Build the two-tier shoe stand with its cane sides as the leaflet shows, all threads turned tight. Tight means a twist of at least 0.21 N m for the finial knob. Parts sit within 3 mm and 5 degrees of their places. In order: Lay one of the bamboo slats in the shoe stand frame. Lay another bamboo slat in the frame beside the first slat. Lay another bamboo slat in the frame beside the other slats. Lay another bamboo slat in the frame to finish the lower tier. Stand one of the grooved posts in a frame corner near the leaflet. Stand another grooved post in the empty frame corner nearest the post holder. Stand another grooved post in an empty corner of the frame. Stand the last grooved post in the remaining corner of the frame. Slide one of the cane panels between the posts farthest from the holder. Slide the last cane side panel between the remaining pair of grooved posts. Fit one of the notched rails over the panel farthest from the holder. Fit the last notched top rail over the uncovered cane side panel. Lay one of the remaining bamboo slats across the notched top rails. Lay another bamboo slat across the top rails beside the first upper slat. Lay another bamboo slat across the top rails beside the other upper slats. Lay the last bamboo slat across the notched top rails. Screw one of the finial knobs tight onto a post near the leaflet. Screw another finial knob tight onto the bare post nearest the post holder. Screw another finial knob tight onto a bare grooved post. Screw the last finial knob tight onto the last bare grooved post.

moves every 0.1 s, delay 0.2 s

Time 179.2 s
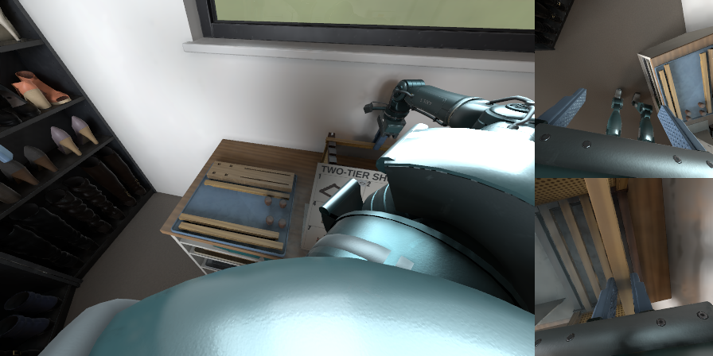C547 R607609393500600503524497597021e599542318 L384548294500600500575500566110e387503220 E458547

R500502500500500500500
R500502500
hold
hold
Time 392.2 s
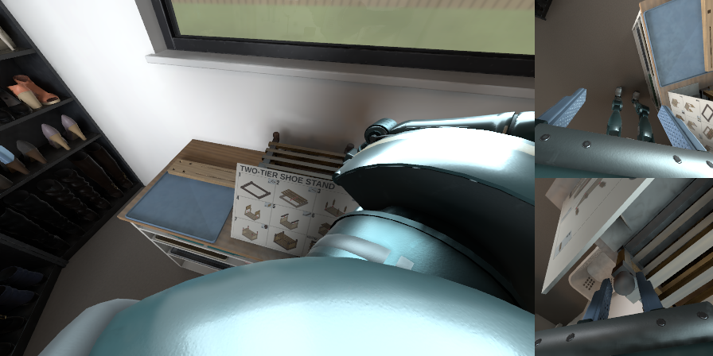C547 R574620350501600500417500556037e611531295 L384548294500600500575500566110e387503220 E458547

R500500500500441500500
R500500500500445500463
R500500500500466500500e499500502
R500500500500488500500
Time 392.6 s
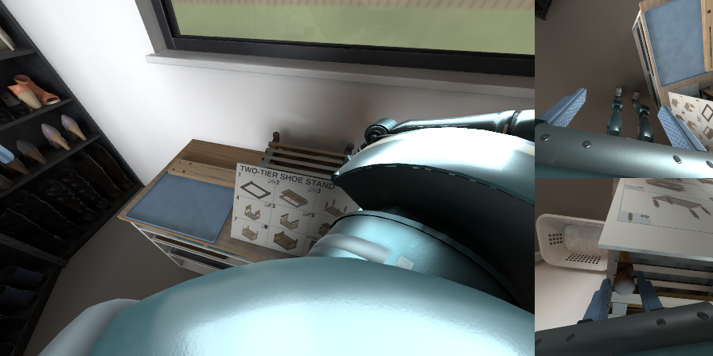C547 R574620350500600500403500474035e611530295 L384548294500600500575500566110e387503220 E458547

hold
hold
R500500500500500500500
hold
hold
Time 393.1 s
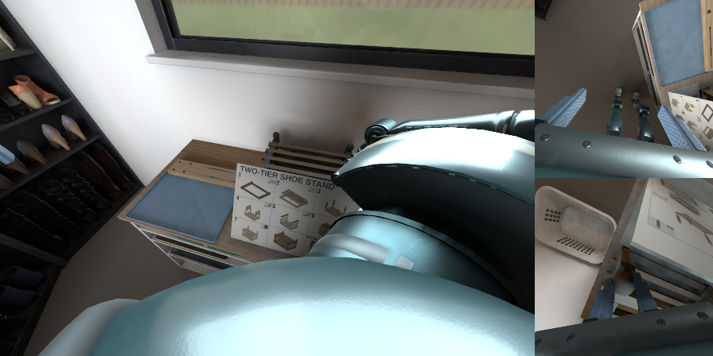C547 R574620350500600500407500464028e611530295 L384548294500600500575500566110e387503220 E458547

R500500500500524500500
R500501500500549500500e500502500
R500501500500558500500
R500501500500559500500e500504500
R500501500500559500500
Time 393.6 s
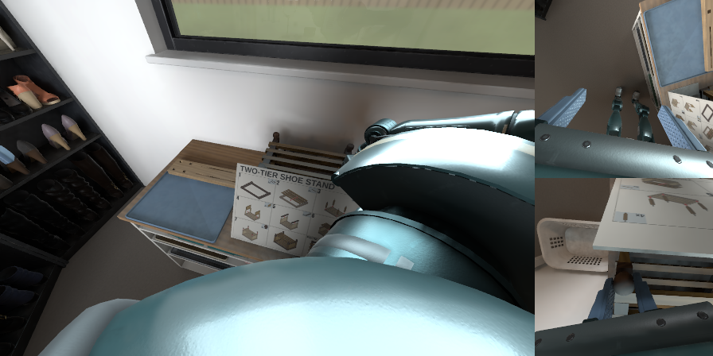C547 R574620350501600500402500520028e611531295 L384548294500600500575500566110e387503220 E458547

R501501500500559500500e501503498
R500501500500559500500
R500501500500559500500e502503497
R500501500500559500500
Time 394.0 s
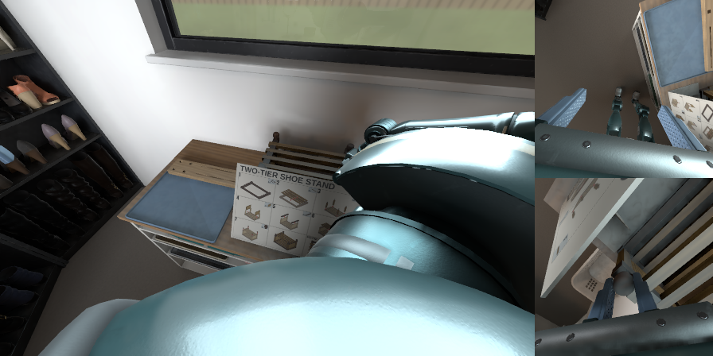C547 R574620350501600500453500589028e611531295 L384548294500600500575500566110e387503220 E458547

R500501500500559500500e501504498
R500501500500559500500
R500501500500559500500
R500501500500559500500e502502497
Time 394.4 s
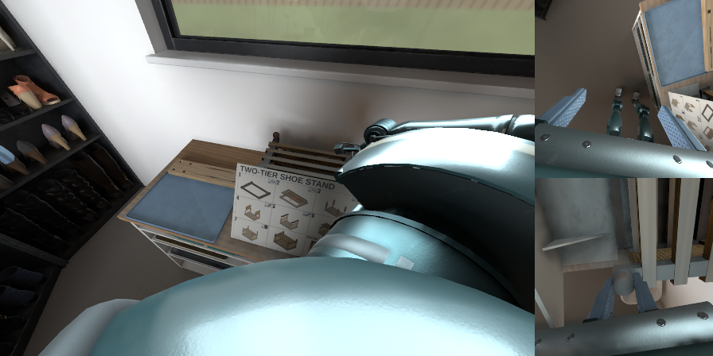C547 R574620350501600500539500592028e611533294 L384548294500600500575500566110e388503220 E458547

R500501500500559500500
R500501500500559500500
R500501500500558500500e501503498
R500501500500558500500
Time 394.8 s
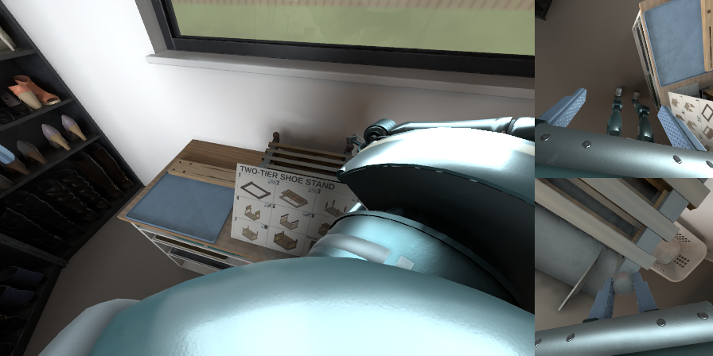C547 R574620350501600500596499528028e611534294 L384548294500600500575500566110e387503220 E458547

R500500500500559500500e501503498
R500500500500559500500
R500500500500559500500e501503498
R500500500500559500500
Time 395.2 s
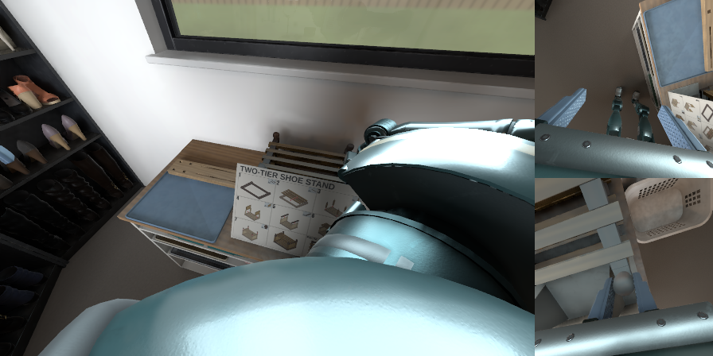C547 R574621350500600500583500444028e612535293 L384548294500600500575500566110e387503219 E458547

R500500500500559500500e500505499
R500500500500559500500
R500500501500559500500e501505498
R500500501500560500500
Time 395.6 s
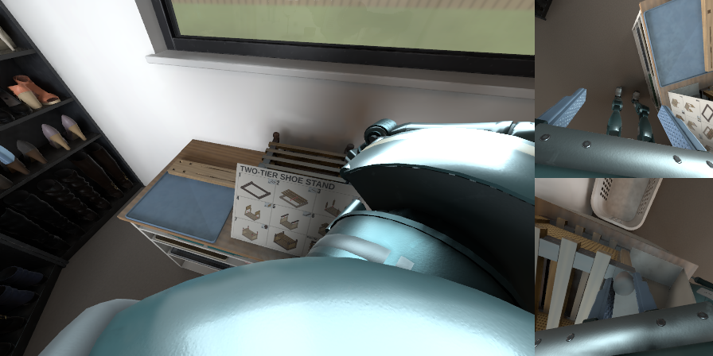C547 R574620350500600500510500401028e612536293 L384548294500600500575500566110e387503220 E458547

R500500501500556500500e501505499
R500500501500536500500
hold
hold
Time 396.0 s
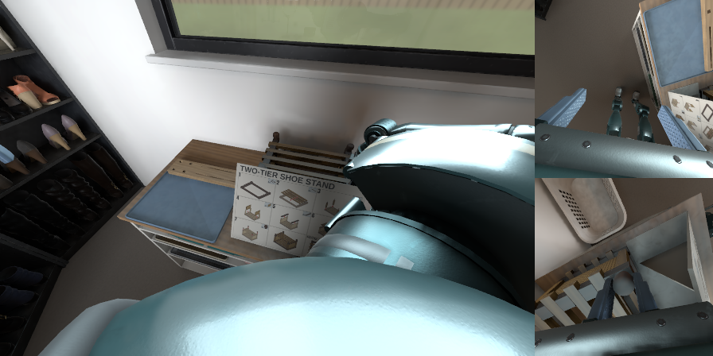C547 R573620350500600500442500419028e612538292 L384548294500600500575500566110e387503220 E458547

hold
R500500501501501500514
hold
R500500500
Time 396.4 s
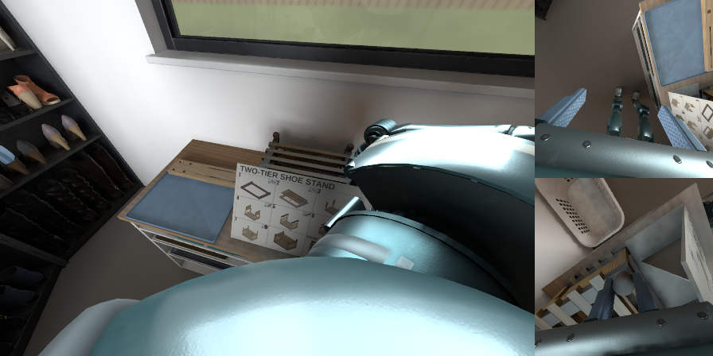C547 R574620350500600500440500420032e612538292 L384548294500600500575500566110e387503220 E458547

hold
R500494499
R501483500
R502468502499500500518
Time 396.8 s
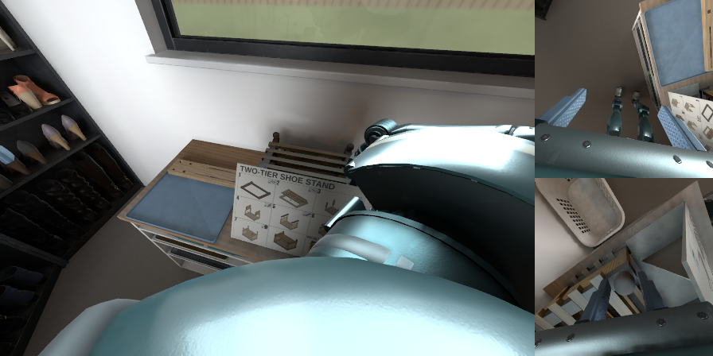C547 R574619350500600501439501420042e612538291 L384548294500600500575500566110e387503219 E458547

R504454504e502498490
R506447506e501499492
R507446507500499500500e500500496
R507455507e500500500
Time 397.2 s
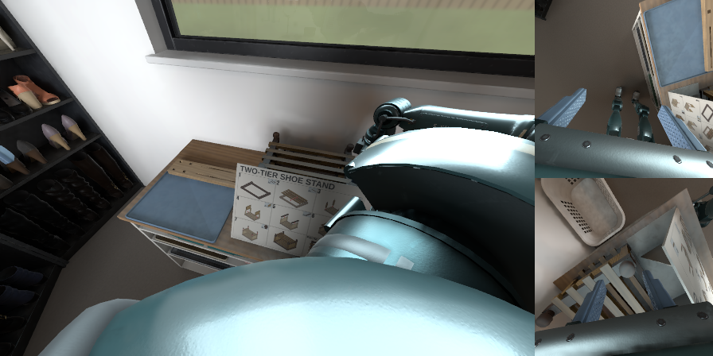C547 R575601352500600500439500421060e613537288 L384548294500600500575500566110e387503220 E458547

R506468505
R503482503
R501493501
hold
